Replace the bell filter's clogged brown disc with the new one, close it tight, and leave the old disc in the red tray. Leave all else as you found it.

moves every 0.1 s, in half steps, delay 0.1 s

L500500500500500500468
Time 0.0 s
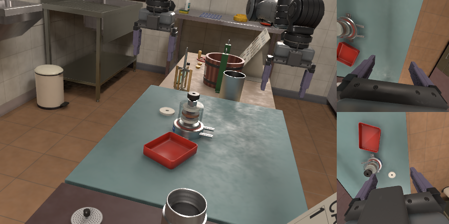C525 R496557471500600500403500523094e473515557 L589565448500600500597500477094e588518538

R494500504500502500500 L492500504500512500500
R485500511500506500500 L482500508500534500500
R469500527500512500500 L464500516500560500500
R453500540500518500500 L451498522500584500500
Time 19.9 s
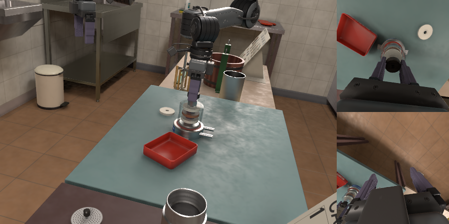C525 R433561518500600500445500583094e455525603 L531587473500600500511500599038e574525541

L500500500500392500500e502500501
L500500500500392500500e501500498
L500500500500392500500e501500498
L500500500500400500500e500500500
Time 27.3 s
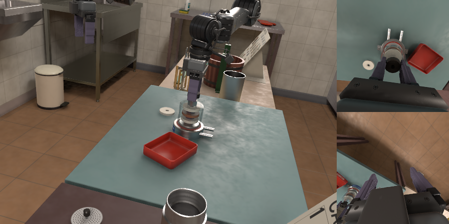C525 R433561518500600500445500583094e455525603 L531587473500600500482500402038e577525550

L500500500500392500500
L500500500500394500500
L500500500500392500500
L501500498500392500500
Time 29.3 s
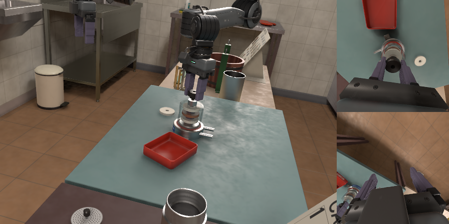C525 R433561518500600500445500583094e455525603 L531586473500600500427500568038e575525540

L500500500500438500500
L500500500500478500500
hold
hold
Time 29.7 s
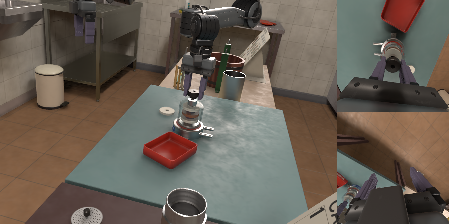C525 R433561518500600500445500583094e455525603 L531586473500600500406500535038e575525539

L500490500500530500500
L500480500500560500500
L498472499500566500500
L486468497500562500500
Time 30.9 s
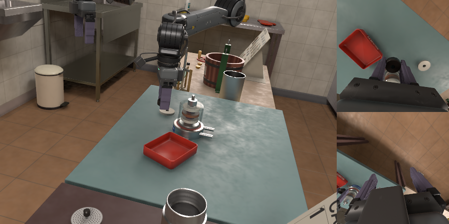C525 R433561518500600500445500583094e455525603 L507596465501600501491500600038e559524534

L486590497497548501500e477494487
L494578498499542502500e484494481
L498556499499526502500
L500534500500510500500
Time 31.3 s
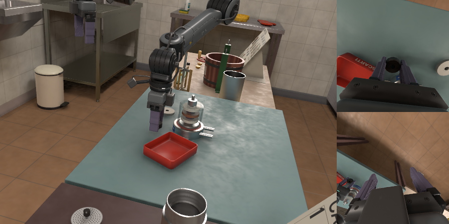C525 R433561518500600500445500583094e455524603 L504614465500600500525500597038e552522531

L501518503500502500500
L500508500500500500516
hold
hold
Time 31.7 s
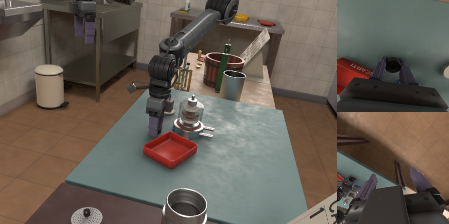C525 R433561518500600500445500583094e455525603 L504618465500600500528500596038e551522529

hold
hold
L500500500
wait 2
L500486500
L500468500
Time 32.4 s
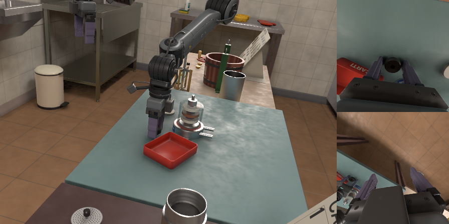C525 R433561518500600500445500583094e455525603 L504618465500600500527500596054e551522529

L502444501
L506422502500500500490
L514406503
L525402507
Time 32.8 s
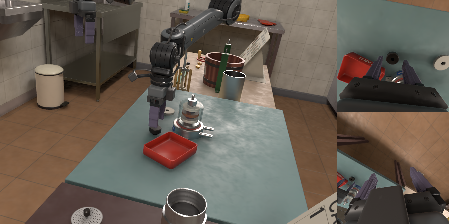C525 R433561518500600500445500583094e455525603 L504606465500600500527500596054e555523533

L540406513
L556414517
L573434521
L585456525
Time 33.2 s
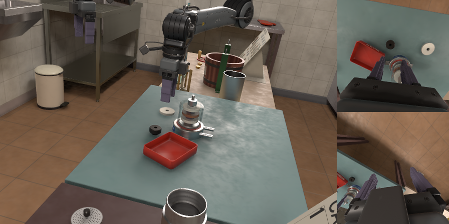C525 R433561518500600500445500583094e455525603 L513585467499600499527501596044e569525536

L583486524
L570514520
L541542511
L513556505
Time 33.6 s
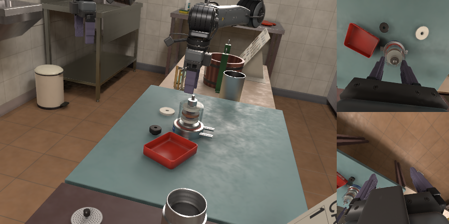C525 R433561518500600500445500583094e455525603 L530581472500600500527500596044e580525545

L502548501
L500530500
L500514500
hold
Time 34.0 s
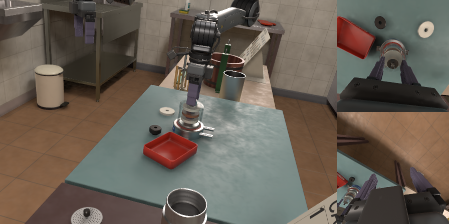C525 R433561518500600500445500583094e455525603 L531591473500600500527500596044e576525549

hold
L500500500500500500460
L500500500500500500460
L500500500500500500460
hold
L500500500500500500463
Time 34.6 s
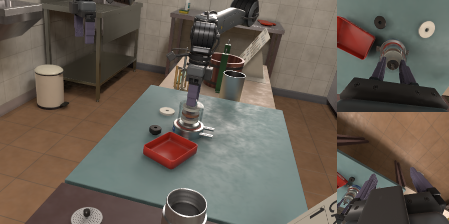C525 R433561518500600500445500583094e455525603 L531591473500600500527500596031e576525549

hold
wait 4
L501486498
L501472498
L501452498
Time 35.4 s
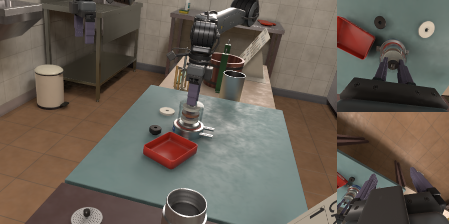C525 R433561518500600500445500583094e455525603 L531590473500600500527500596029e576525549

L499436502
L502428501
L500428500e529498481
L500430500
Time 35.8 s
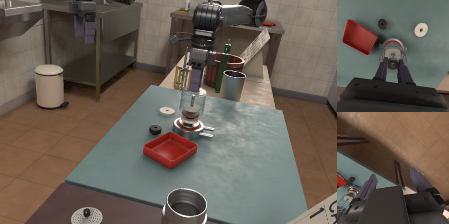C525 R433561518500600500445500583094e455525603 L531577473500600499527501596029e583524545

L501432496
L513442483
L525458469
L541482447
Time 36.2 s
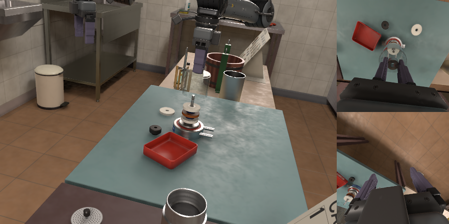C525 R433561518500600500445500583094e455525603 L533563471500600500527500596029e587524540

L556506431
L560528426
L556546429
L548564439
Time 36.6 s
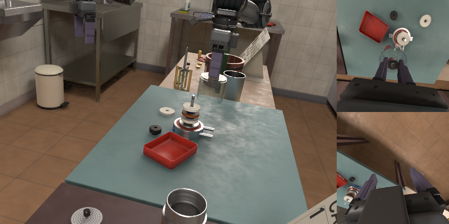C525 R433561518500600500445500583094e455525603 L544563458499600500527500596029e582525536

L540578449
L531590462
L521594472
L513592483
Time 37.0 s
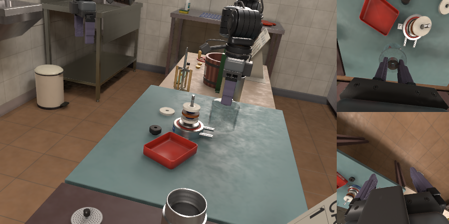C525 R433561518500600500445500583094e455525603 L553579446499600501527500596029e573525533

L508580490
L504558495
L501536498
L498518499
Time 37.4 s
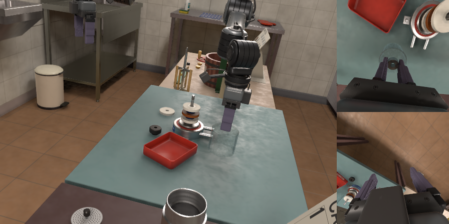C525 R433561518500600500445500583094e455525603 L555596444500600500527500596029e566524531

L500508500500500500515
hold
hold
hold
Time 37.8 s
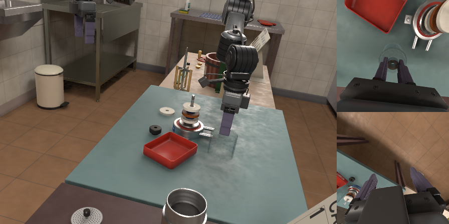C525 R433561518500600500445500583094e455525603 L555599444500600500528500596029e565524530

hold
hold
hold
hold
L500486500
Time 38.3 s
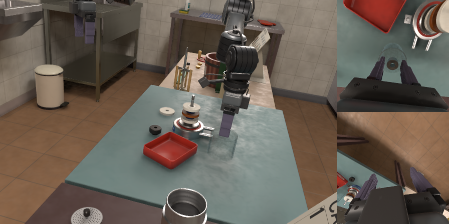C525 R433561518500600500445500583094e455525603 L555599444500600500528500596044e565524530

L499470502
L495450509
L483434522500500500528
L465436542
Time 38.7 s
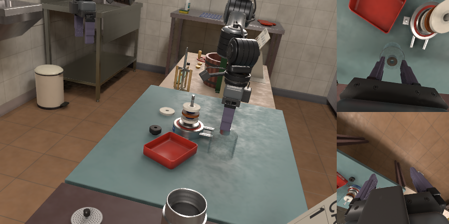C525 R433561518500600500445500583094e455525603 L554593444500600500528500596044e567525532

L451446563
L440462574
L439476578
L438492579
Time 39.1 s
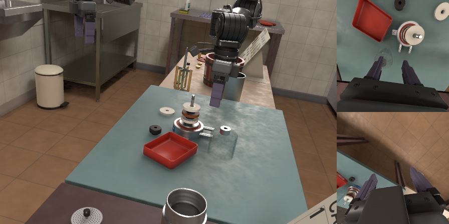C525 R433561518500600500445500583094e455525603 L544580457500600499527501596059e576525539

L443506573
L460528551
L477546528
L489558513
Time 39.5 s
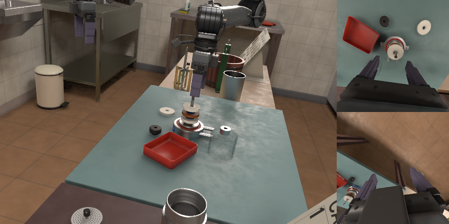C525 R433561518500600500445500583094e455525603 L533582471500600500527500596072e581525545

L497562503
L500548500
L500530500
hold
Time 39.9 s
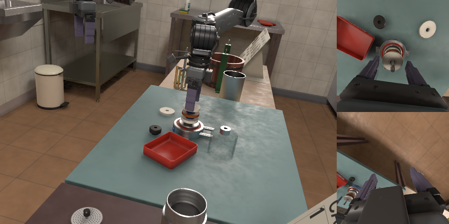C525 R433561518500600500445500583094e455525603 L531594473500600500527500596072e573525549

hold
L500500500
L502502501500500500480
hold
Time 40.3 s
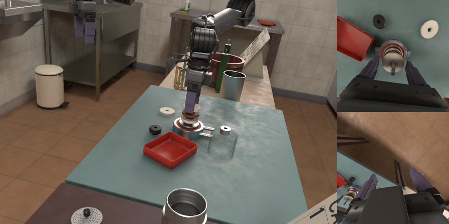C525 R433561518500600500445500583094e455525603 L531596473500600500527500596072e572525550

L500500500
hold
hold
hold
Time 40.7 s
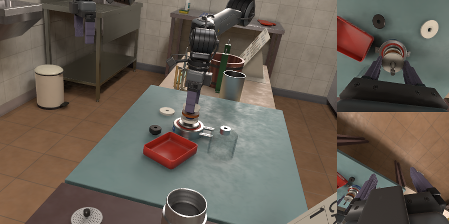C525 R433561518500600500445500583094e455525603 L531596473500600500528500596057e572525550

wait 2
L500486500
L501470498
L501450498
L502436501
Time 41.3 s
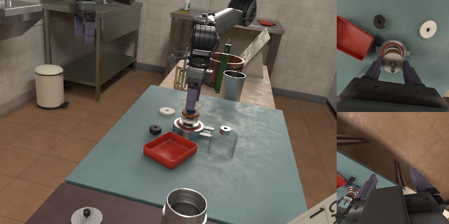C525 R433561518500600500445500583094e455525603 L531593473500600500527500596057e574525549

L516438502
L535452503
L566478505
L589502508
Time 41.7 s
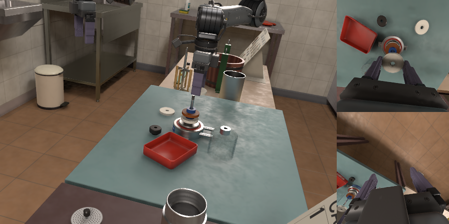C525 R433561518500600500445500583094e455525603 L535580473500600500527500596057e583524547

L597524508
L593542507
L583562505
L573576504
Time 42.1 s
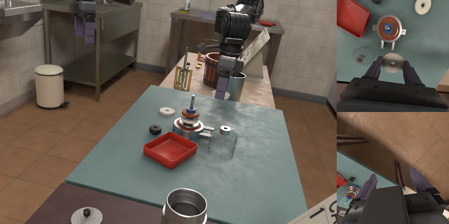C525 R433561518500600500445500583094e455525603 L556584475499600500527500596057e580523559

L556590504e436498510
L540596502e455500496
L525594503e478502485
L511584500e493504478
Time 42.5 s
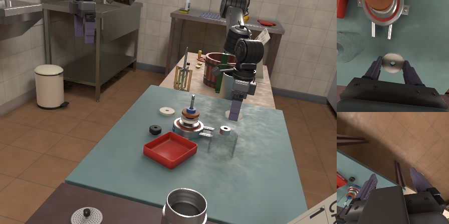C525 R433561518500600500445500583094e455525603 L569603476500600501527499596057e567523562

L504562500
L501538498
L498518499
L500506500500500500515
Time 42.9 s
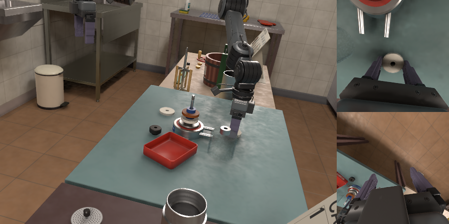C525 R433561518500600500445500583094e455525603 L570617476500600500528500596057e565523557

L500502500
hold
hold
hold
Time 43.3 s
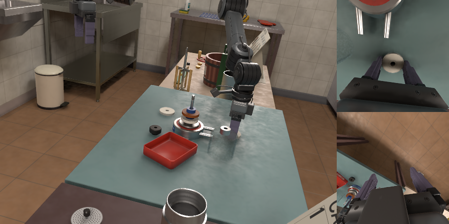C525 R433561518500600500445500583094e455525603 L570618476500600500528500596064e565523557

hold
hold
hold
L500486500
L500468500
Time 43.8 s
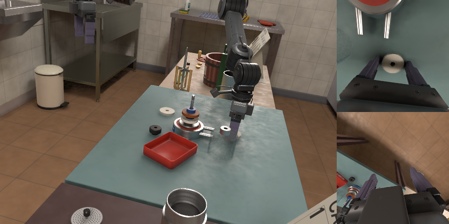C525 R433561518500600500445500583094e455525603 L570618476500600500528500596072e565523557

L494442500
L485418499500500500472
L471408498
L453408495
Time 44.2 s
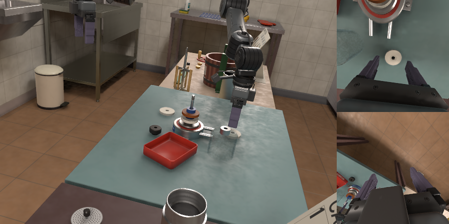C525 R433561518500600500445500583094e455525603 L568603476500600500527500596072e567523561

L432418494
L419428493
L410442494
L404454494
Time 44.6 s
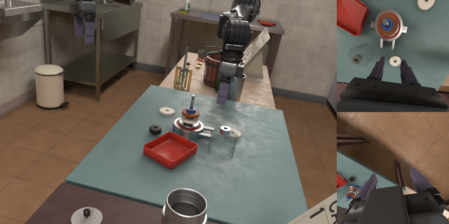C525 R433561518500600500445500583094e455525603 L553586474500600500527500596044e579523560

L405472492
L415492494
L444524496
L473552498
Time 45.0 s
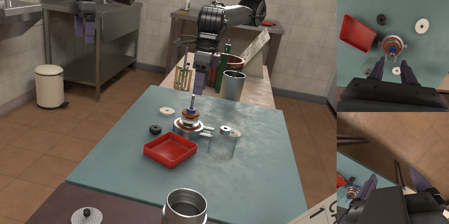C525 R433561518500600500445500583094e455525603 L533582473500600500528500596044e582524548

L491568501
L498568499
L500552500
L500532500
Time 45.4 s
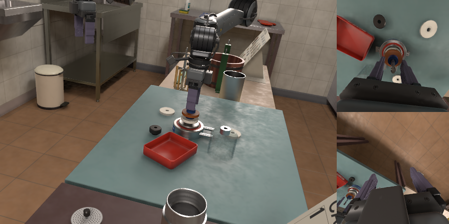C525 R433561518500600500445500583094e455525603 L531596473500600500527500596044e574525549

L500514500
hold
hold
L502500501500500500480
hold
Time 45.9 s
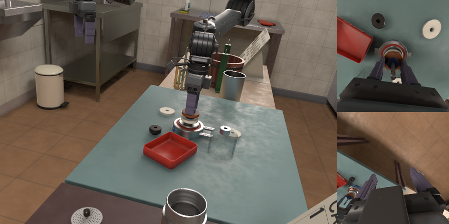C525 R433561518500600500445500583094e455525603 L531599473500600500527500596044e572525550

hold
hold
hold
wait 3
L500486500
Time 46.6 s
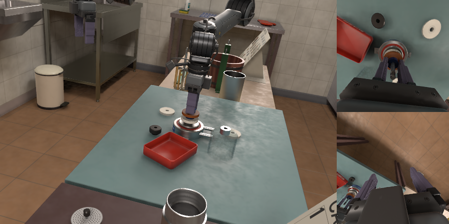C525 R433561518500600500445500583094e455525603 L531599473500600500527500596029e572525550

L500468500
L501446498
L498432499
L495432502
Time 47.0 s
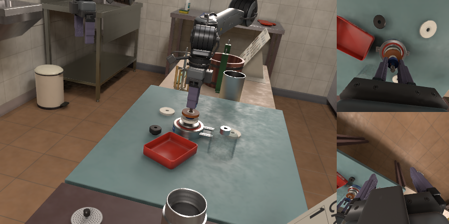C525 R433561518500600500445500583094e455525603 L531592473500600500527500596029e575525549

L486444508
L461480520
L437518532
L428552537
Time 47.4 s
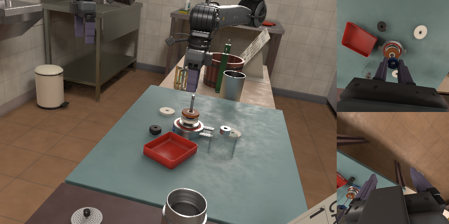C525 R433561518500600500445500583094e455525603 L527581475500600500527500596029e581525545

L434574533
L445590528
L457598523e449498515
L475596514e454498509
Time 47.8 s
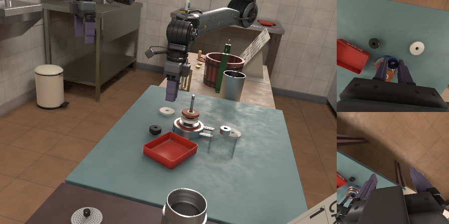C525 R433561518500600500445500583094e455525603 L513596482500600500527500596029e571525546

L487588506
L492566504
L497540501
L503518499
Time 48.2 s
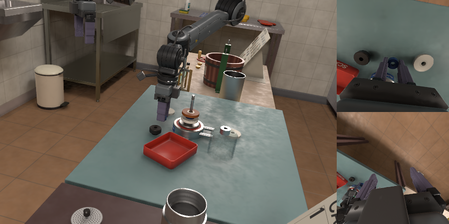C525 R433561518500600500445500583094e455525603 L509615485500600500527500596029e562524547

L503506499500500500515
hold
hold
L500500500
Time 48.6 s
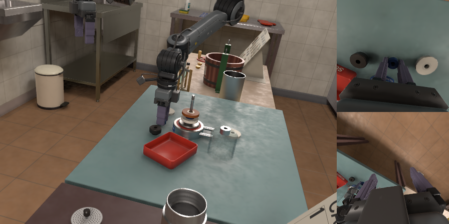C525 R433561518500600500445500583094e455525603 L509618484500600500528500596029e561524547

hold
hold
hold
hold
L500488500
